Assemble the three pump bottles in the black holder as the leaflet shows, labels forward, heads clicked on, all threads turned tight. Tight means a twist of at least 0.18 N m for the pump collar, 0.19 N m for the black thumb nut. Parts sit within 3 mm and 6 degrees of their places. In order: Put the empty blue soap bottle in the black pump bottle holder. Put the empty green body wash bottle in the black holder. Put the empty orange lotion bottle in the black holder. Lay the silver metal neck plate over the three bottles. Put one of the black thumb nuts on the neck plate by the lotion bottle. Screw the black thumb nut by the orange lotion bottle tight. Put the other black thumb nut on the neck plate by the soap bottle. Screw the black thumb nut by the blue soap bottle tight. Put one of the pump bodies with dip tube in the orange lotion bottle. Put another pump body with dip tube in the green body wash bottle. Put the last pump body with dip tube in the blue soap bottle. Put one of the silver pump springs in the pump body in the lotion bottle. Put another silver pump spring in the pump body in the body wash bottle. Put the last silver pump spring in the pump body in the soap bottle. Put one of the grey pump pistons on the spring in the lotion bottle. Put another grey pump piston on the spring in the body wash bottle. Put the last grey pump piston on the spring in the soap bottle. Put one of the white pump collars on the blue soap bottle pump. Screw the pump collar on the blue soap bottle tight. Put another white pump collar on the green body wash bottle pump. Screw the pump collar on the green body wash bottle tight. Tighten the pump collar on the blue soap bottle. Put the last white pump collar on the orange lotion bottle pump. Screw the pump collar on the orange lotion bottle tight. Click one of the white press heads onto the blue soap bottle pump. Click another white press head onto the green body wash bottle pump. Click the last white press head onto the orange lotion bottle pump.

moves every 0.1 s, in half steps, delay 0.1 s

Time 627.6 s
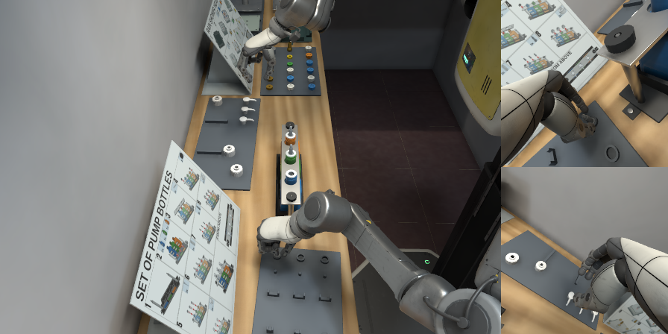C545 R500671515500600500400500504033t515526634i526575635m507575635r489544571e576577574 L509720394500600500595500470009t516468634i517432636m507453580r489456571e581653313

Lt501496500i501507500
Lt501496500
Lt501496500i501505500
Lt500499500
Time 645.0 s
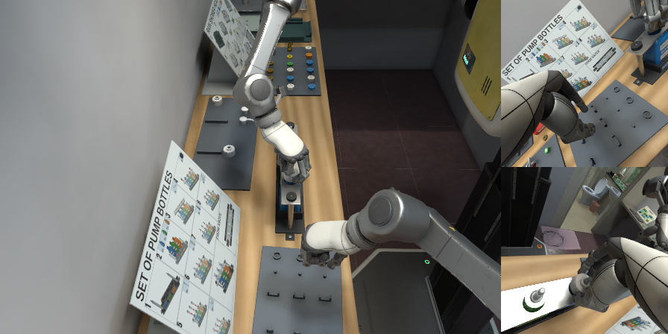C545 R520690432499600501561501421029t515528634i526573635m507573635r489547560e533595515 L531688365500600500595500470012t515469634i516429636m507453580r489456571e602619285

R503500503497608500500t497515496
R503500500497608500500t497515496
R504500498497608500500t497515496
R503500500497608500500t497515496e489430414
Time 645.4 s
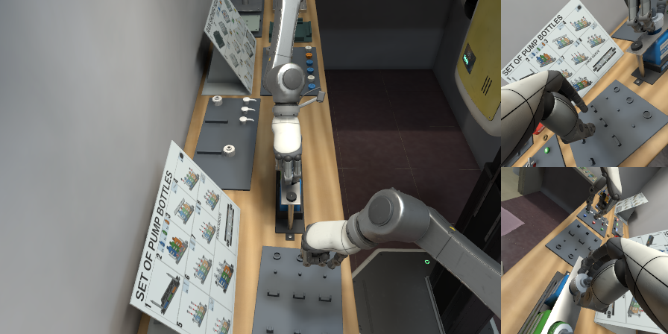C545 R520690432501600500474500403029t515527634i526573635m507573635r489547560e534577515 L531688366500600500595500470012t515469634i516429636m507453580r489456571e602619285

R500500500499608502500t497515496e490474434
R502500504500608503500t497515496m500494498e490526468
R504502508503608503500t497517496e489558475
R504502508504608501500t497516496e490564460
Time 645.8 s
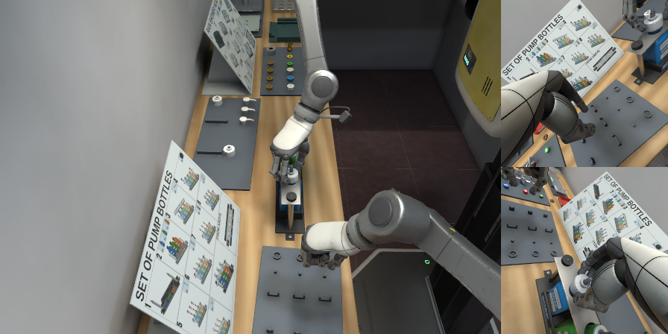C545 R519690431501600498418499443029t515527634i526572635m507572635r489547560e532576507 L531688365500600500595500470012t515469634i516429636m507453580r489456571e602619285

R505502504502608501500t497516496e489570457
R506502500502608501500t497516496
R504502501504602501500t497516496
R506500502504564501500t497516496
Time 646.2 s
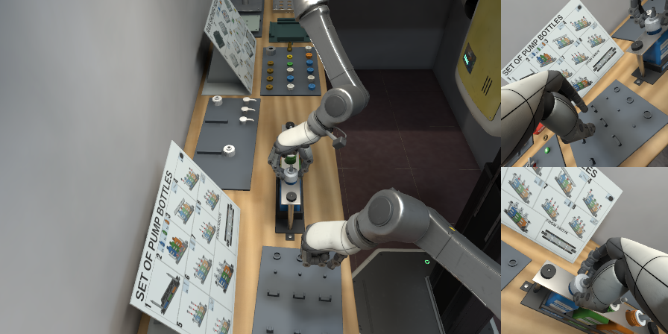C545 R519690432501600498402501521029t515527634i526572635m507573635r489547560e530590500 L531688365500600500595500470012t515469634i516429636m507453580r489456571e602619285

Rt497516496
Rt497516496
Rt497516496
Rt497516496
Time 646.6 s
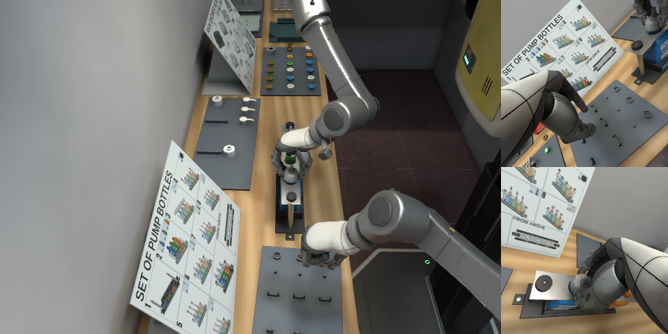C545 R520690432500600499412500547029t515527634i526573635m507573635r489547560e530594495 L531688365500600500595500470012t515469634i516429636m507453580r489456571e602619285

Rt498512497i499495499m500496499
R502500501500498500500t499504500i500498500m500498500
R502500501500494500500t500499500i500501500m500501500e500494494
R503500503500490500500
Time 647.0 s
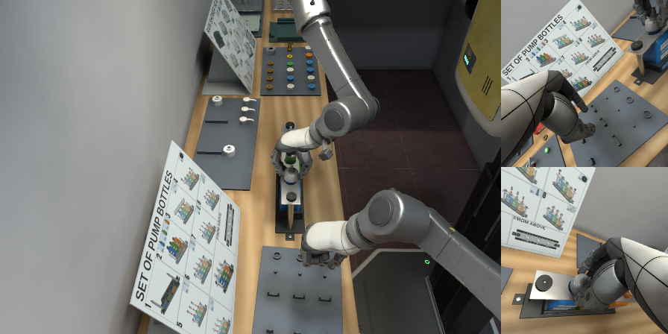C545 R520690432500600500411500546031t515526634i526573635m507573635r489547560e530593494 L531688365500600500595500470012t515469634i516429636m507453580r489456571e602619285

R503500503500480500500t500499500i500501500
R500498503500446500500i500501500m500501500
R499498504500412500500t500497500i500503500m500503500e503464555
R502496504497398500500t499494500i500506500m500507500r500499503
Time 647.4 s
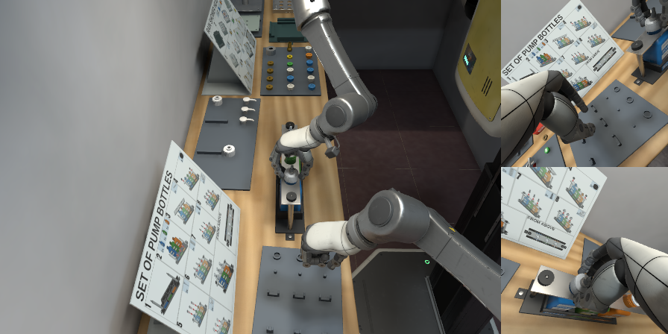C545 R519691432500600501402500518034t514524634i526575635m507575635r489547560e530588501 L531688365500600500595500470012t515469634i516429636m507453580r489456571e602619285

R503496505497394500500t499495500i500506500r500499505e512466576
R503498505497392500500r500499507
R502498504498392499500r500499506e515474565
R500498503498394499500r500499505
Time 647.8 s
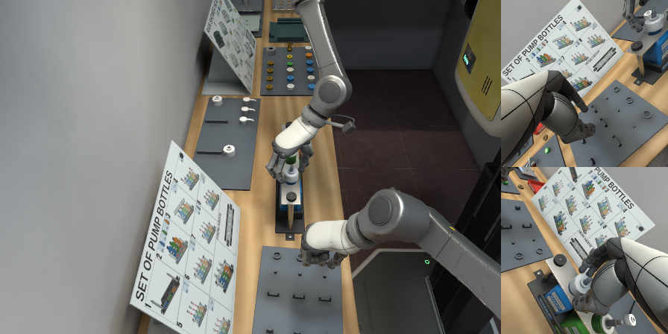C545 R520691432499600501419500442045t513519634i526581635m507581635r489545566e533582515 L531688365500600500595500470012t515469634i516429636m507453580r489456571e602619285

R502496501497394497500r500498504
R502498504497394497500t500501500r500499503
R500498506498394499500
R499496504498394499500
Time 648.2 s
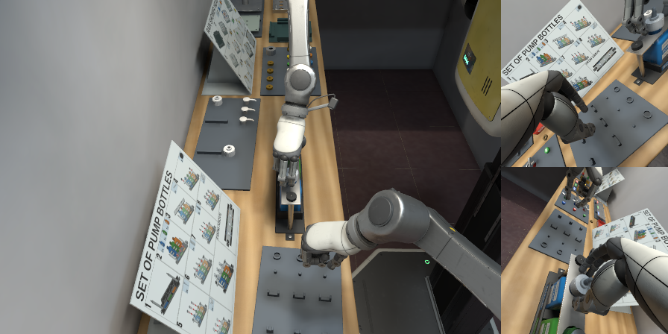C545 R520691432499600500486500401045t513520634i526581635m507581635r489543571e534583520 L531688365500600500595500470012t515469634i516429636m507453580r489456571e602619285

R500496500500394497500
R500498500500394497500
R500498500500394497500
R502496501501394498500
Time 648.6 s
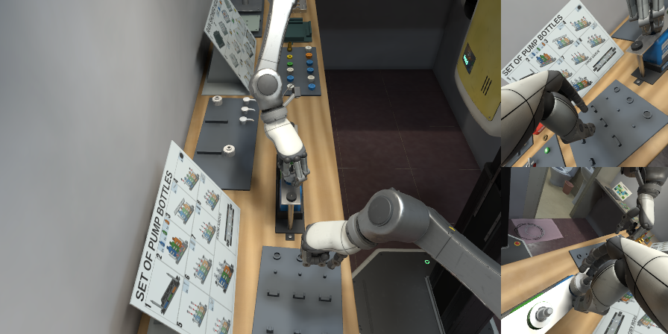C545 R519691432499600499553500415045t514520634i526581635m507581635r489544571e532586512 L531688365500600500595500470012t515469634i516429636m507453580r489456571e602619285

R503496500502394501500
R503496500503394500500
R503498500503394500500
R503498500503394500500e506518403
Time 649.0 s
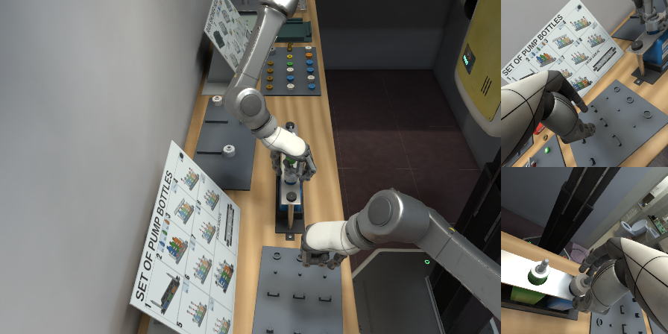C545 R520691432500600499599500489045t514520634i526581635m507581635r489544571e530590487 L531688365500600500595500470012t515469634i516429636m507453580r489456571e602619285

R503496500503394500500e510514417
R503496500502394501500e508510428
R502498501503394503500
R503498503503394503500
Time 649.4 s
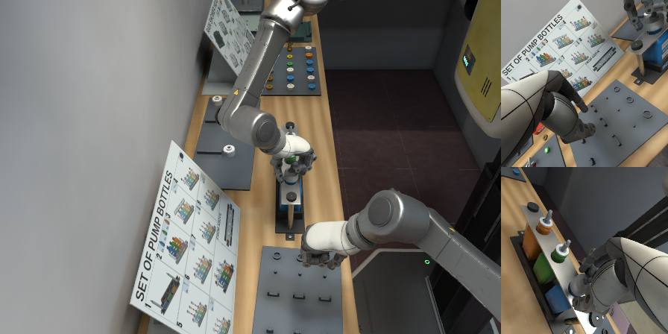C545 R520691432500600498583501556045t514520634i526581635m507581635r489544571e531592477 L531689365500600500595500470012t515469634i516429636m507453580r489456571e602620285

R504498501502392501500
R504496501502392501500e509468468
R503496503502394501500
R502498501502394501500
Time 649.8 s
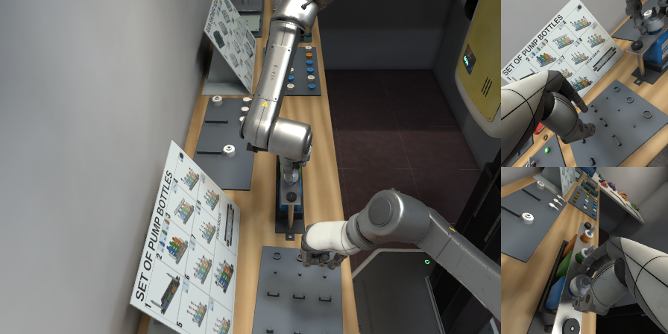C545 R520691432501600499507501600045t514520634i526581635m507581635r489544571e534582467 L531688365500600500595500470012t515469634i516429636m507453580r489456571e602619285

R504498501502402501500e503472500
R504496498500438503500
R503496500499478502500
hold
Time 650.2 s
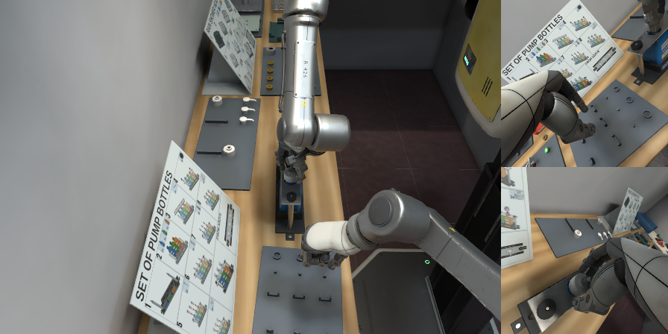C545 R520690432500600500451500587045t514520634i526581635m507581635r489544571e534577467 L531688365500600500595500470012t515469634i516429636m507453580r489456571e602620285

hold
Rt500502500i500499500m500499500
Rt501505500i500495500m500495500
Rt501509500i500492500m500492500
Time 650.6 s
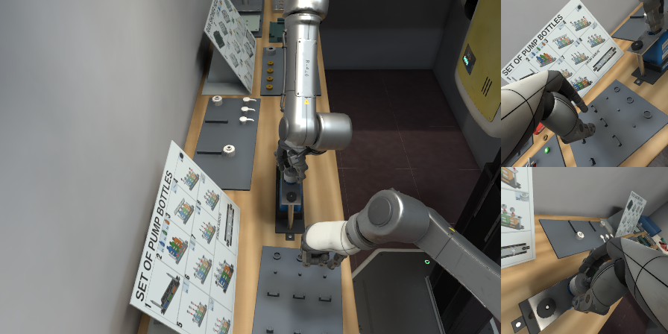C545 R520690432500600500451500587044t514521634i526581635m507581635r489544571e534577467 L531688365500600500595500470012t515469634i516429636m507453580r489456571e602619285

Rt502511500i500490500m500490500
Rt500503499i499499500m500499500
Rt501511497i499496499m500497498r500500498
Rt502522493i498491497m499492496r500500497
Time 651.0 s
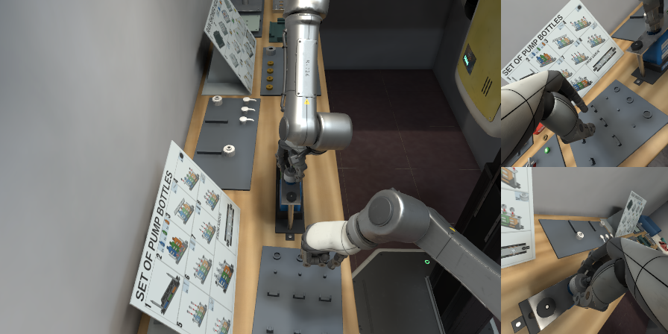C545 R520690432500600499451500587032t515526635i526574636m507574636r489544571e534577467 L531688365500600500595500470012t515469634i516429636m507453580r489456571e602619285

Rt502527491i498487496m499488495r500500497
R502498501500508500500t502525492r500500497
R502500501500544500500t502525492i499485496m500488496r500500497
R502500501500584500500t502525492r500500497
